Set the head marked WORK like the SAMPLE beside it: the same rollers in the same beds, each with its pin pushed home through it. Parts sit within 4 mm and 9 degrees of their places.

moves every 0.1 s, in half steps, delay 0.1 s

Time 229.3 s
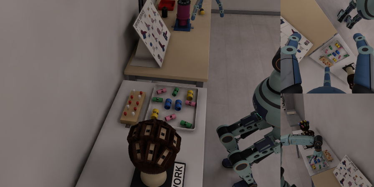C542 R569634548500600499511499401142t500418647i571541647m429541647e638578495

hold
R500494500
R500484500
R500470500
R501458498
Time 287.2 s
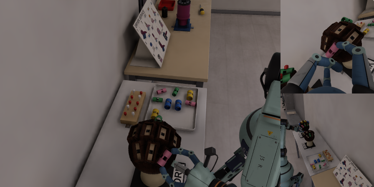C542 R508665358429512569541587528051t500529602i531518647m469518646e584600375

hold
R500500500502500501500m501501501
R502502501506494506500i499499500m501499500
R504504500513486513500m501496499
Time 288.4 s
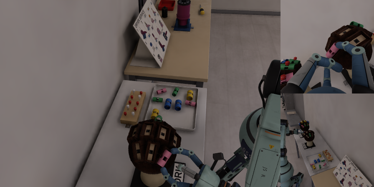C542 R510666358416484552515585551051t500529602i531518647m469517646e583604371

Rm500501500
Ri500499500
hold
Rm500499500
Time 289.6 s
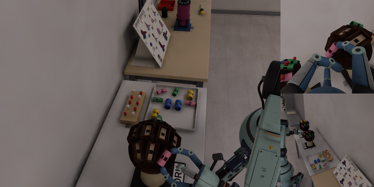C542 R509666358416484552515585551051t500529602i531518646m469519647e582604371

Ri503503500m496504500
Ri503502500
Ri503501499m495502500
Ri503501500m498499500
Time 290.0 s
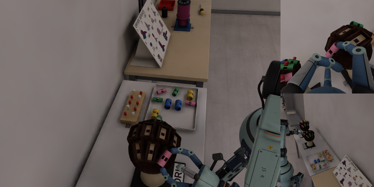C542 R509666358416484552515585551056t500529602i533520647m466522647e582604371

hold
hold
hold
hold
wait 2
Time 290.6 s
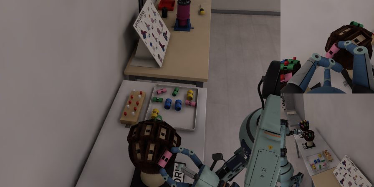C542 R509666358416484552515585551058t500529602i535521647m464521647e582604371

hold
R497498501493508493500
R494494501486516484500
R493494500484520481500
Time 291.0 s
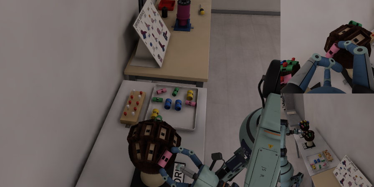C542 R509666359420493559525586544058t500529602i535521647m464521647e583603372

R493494500480522478500
R493494500480522478500
R493494500481522477500
R493496500483520478500
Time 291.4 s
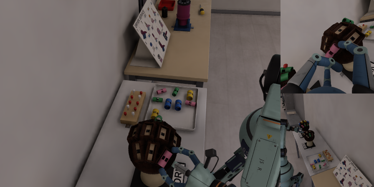C542 R508666359430513570543586528058t500529602i535521647m464521647e583601374

R493496500482520480500
R493498503483518482500
R493498503488514485500
R497498501494508491500
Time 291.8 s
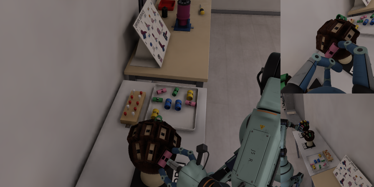C542 R506665360444531577558581510058t500529602i535521647m464521647e582601375

hold
hold
hold
R500498500
hold
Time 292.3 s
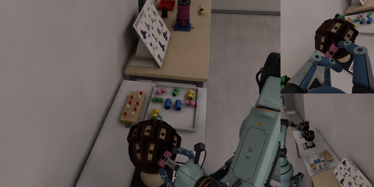C542 R507665360444531577558581510058t500529602i535521647m464521647e582601376

R501498498
hold
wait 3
Ri496498500m504498500
hold
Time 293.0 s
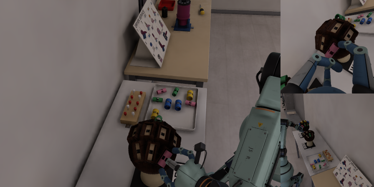C542 R507665359444531577558581510055t500529602i534520647m466520647e582601376

Ri496498500m504498500
hold
Ri498499500m502498500
Ri498498500m503498500
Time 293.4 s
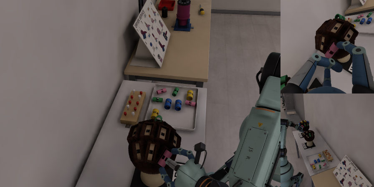C542 R507665359444531577558581510052t500529602i532519647m468518647e582601376

Ri497497500m504498500
Ri496497499
Rm504499499
Ri495501499m504500499
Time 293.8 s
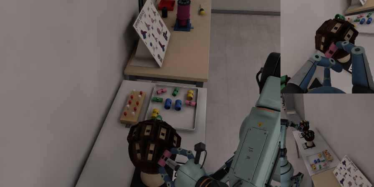C542 R507665359444531577558581510050t500529602i531516647m469517647e582601376

Ri495502499m504501499
hold
hold
R498500499
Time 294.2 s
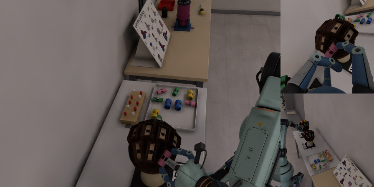C542 R507665359444531577558581510051t500529602i531518647m468518647e582601376

R498498499498502499500
R498496499497504498500
R498496499494504494500
R497496501488508488500
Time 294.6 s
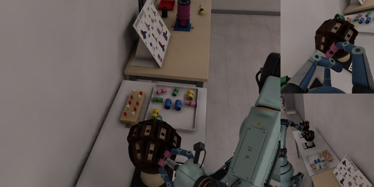C542 R506664359446534577560579507051t500529602i531518647m468519647e582601376

R495496504486512484500
R493496503484514483500
R494498501484512483500
R493498503487510487500
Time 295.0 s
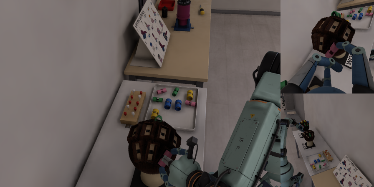C542 R505664360460551577570570490051t500529602i531518647m468519647e580601377

R496500502491506492500
R499500502496504495500
hold
hold
